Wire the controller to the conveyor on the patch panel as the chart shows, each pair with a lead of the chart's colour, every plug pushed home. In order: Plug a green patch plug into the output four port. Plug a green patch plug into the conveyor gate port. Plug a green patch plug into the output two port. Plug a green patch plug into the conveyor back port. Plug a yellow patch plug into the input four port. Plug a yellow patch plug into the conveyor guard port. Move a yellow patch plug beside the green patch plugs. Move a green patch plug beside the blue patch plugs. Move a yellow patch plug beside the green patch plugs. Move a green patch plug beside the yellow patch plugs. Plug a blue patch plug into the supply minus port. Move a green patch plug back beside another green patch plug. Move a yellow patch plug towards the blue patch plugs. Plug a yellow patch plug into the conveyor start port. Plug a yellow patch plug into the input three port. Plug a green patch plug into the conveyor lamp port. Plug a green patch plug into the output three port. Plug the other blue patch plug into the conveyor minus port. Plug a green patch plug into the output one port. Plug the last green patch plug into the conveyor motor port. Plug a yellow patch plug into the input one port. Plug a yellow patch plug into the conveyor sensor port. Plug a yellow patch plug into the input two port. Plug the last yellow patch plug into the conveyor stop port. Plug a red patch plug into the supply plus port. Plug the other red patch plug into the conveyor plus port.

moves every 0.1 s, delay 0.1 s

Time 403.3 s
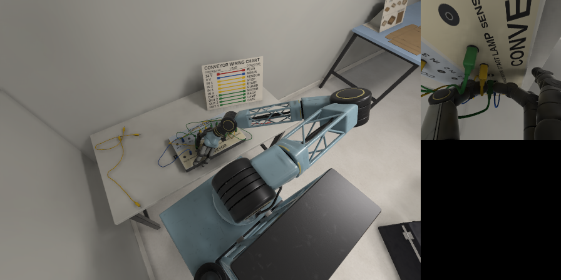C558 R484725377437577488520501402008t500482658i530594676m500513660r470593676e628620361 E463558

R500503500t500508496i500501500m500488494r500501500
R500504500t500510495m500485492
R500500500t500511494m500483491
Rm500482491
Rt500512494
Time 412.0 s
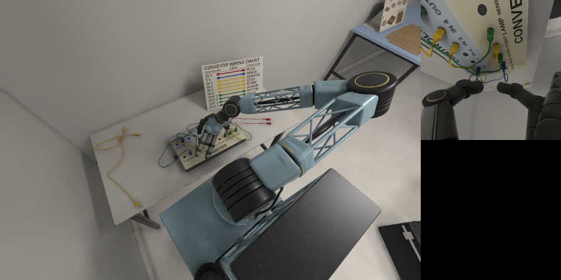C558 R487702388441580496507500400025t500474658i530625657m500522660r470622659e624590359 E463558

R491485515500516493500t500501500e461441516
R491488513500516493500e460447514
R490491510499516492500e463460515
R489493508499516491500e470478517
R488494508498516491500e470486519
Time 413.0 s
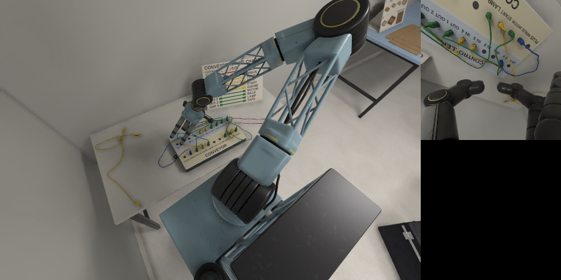C558 R473693398477596515442499418024t500475658i530625657m500522660r470622659e581559380 E463558

R478499494493528492500
R477500490493528494500e455496517
R477500487493528495500e460499515
R476500485493529497500e463500513
R475500482493529498500e466500511
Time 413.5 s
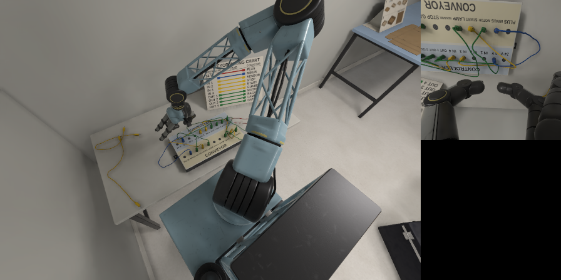C558 R462692394496599509410500457024t500475658i530625657m500522660r470622659e558557388 E463558

R475500480494529499500e469500509
R476500479495529500500e471499506
R476499479496529500500e472496504
R475500478497530501500e471494501
R475500477499530501500e468491498
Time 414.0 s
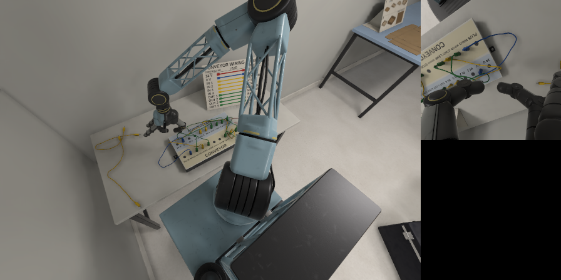C558 R449692383499600501400499510024t500475658i530625657m500522660r470622659e541555391 E463558

R476500476501529501500e464488495
R476500475503529500500e459485493
R476502474504529499500
R476502474504529498500
R477501472505529498500e449489487
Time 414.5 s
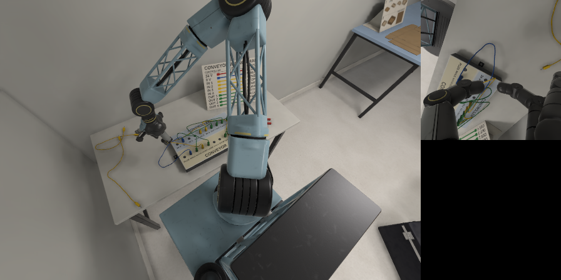C558 R436693370501600505420498560024t500475658i530625657m500522660r470622659e518548387 E463558

R477501471505529497500e447493486
R477502469505529496500e445496486
R477503468505529494500e445500485
R478503466504528494500e447504485
R479504464503528494500e449508486
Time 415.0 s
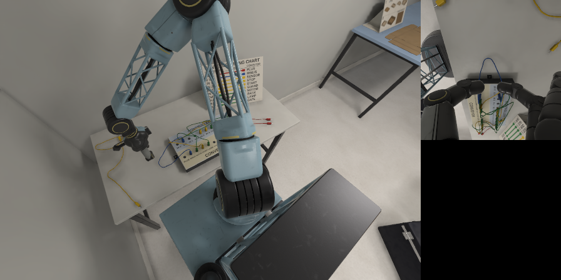C558 R425694355513599511461496592024t500475658i530625657m500522660r470622659e490546379 E463558

R479505462503528494500e451511487
R481509460502528493500e452516488
R482513458501528492500e454519488
R483517456501528492500e455523489
R484521454500527492500e456527490
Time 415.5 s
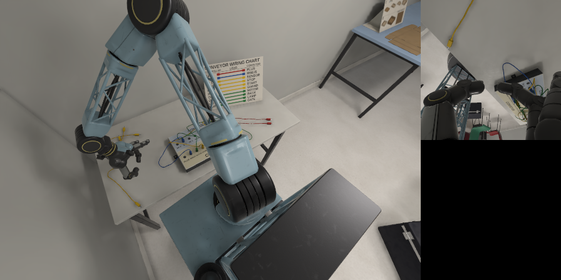C558 R415699334530595503511493599024t500475658i530625657m500522660r470622659e465555372 E463558

R485527452499525493500e458531492
R487535452499522494500e459536493
R491545456499515496500e460540492
R496554464499507498500e462542491
R500552476499502500500e470538493
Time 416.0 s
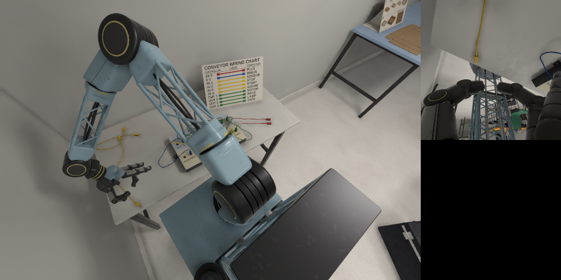C558 R409717309539591490546490588024t500475658i530625657m500522660r470622659e443574367 E463558

R501542486e480529496
R501525495
R501510498
hold
hold
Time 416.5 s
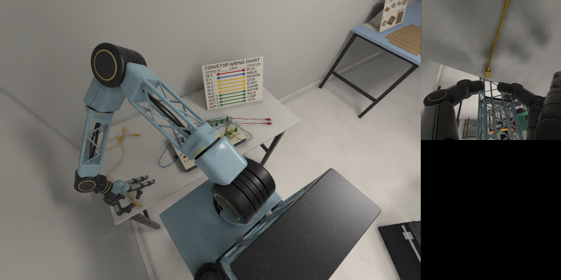C558 R409732304539591489547491588024t500475658i530625657m500522660r470622659e437583366 E463558

hold
R500503500498502497500
R499506499495504492500
R498511499491506486500
R497513499489507483500e497552516
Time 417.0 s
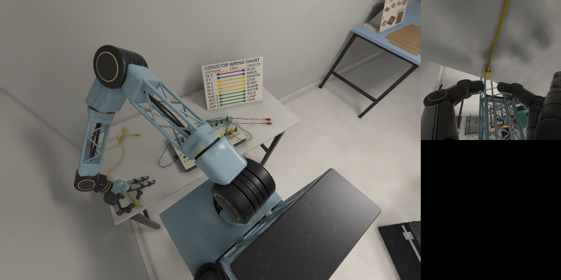C558 R409734304545588483549491587024t500475658i530625657m500522660r470622659e437591369 E463558

R498512499490506484500e497551513
R499509499492504488500
R499507499496502494500
R500507500499501498500
R500506500
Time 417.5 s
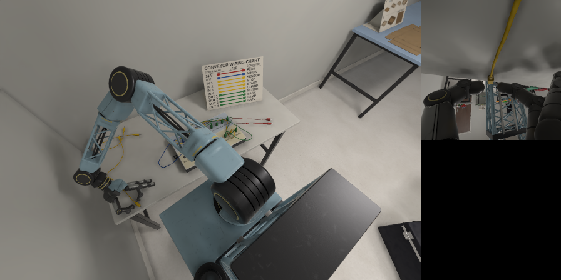C558 R409739303560574469554491584024t500475658i530625657m500522660r470622659e435608372 E463558

R500505500t500501500m500499500r500502498
R500505500t500505500m500495500
R500504500
R500503501m500495500r500503497
Rt500503500m500495500
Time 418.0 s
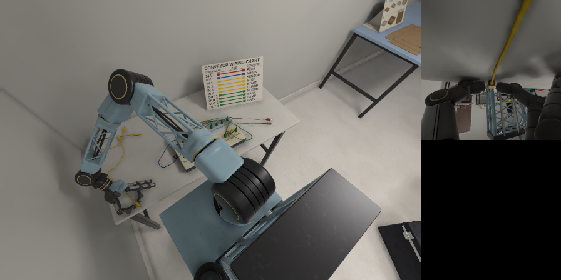C558 R409741303560574469554491583016t500479657i530626656m500518660r470621660e435609372 E463558

R500503501499500500500m500495500
Rt500503501m500495500
Rt500498501m500499500
Rt500503498i500497503m500492495r500502498
R501503501t500509495i500493506m500484490r500498501
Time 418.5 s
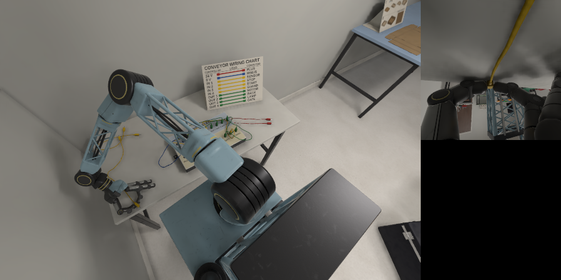C558 R408741303560574469555491583011t500481657i530626656m500514661r470621661e434609372 E463558

Rt500513493i500492507m500479486r500495504
Ri500492507m500481488r500493505
Rt500513494m500480488r500495504
R501501500r500497502
R501493500499499502500m500479488r500499500
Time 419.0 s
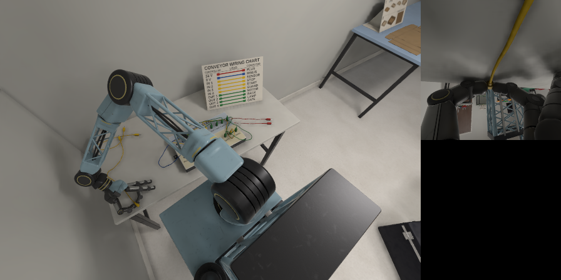C558 R409741303560574470554490583007t500482656i530625657m500512659r470609670e434608371 E463558

R500483501500498504500i500493506e508484505
R497469508501496506500t500513493i500492506r500501499e512469505
R495458517502494507500t500510495i500492506m500483491r500503498e516459505
R490447527504492509500t500507496i500492506m500487493e521445503
R487440536505491511500t500507497i500492505m500488494e527440502
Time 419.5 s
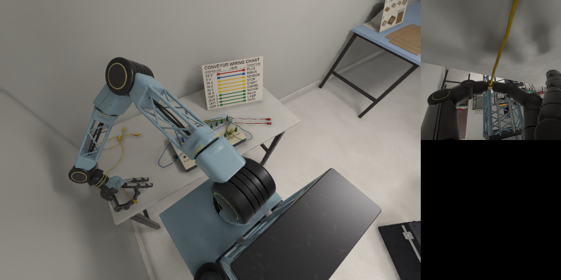C558 R407727308555580476549492587007t500482657i530614666m500512659r470603674e441590373 E463558

R483435547505489512500t500506497i500492505m500489494e534437502
R480433556504488513500t500508496i500492505m500487493e540442503
R478433562504488513500t500509495i500492505m500485491e543448503
R478433565504488512500t500511495m500483490e543454503
R478433565503488511500t500512493i500497502m500481488e542461502
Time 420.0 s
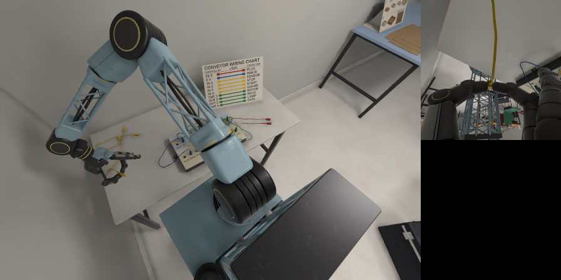C558 R396693335538592492533495594007t500482657i530602674m500512660r470603673e462561374 E463558

R478433566503488511500t500513493i500499500m500479487e540467502
R478433566502488511500e538474503
R478432567502488511500e535480504
R478433569501488510500i500498501e529487505
R478434569500489510500i500497501e523493506
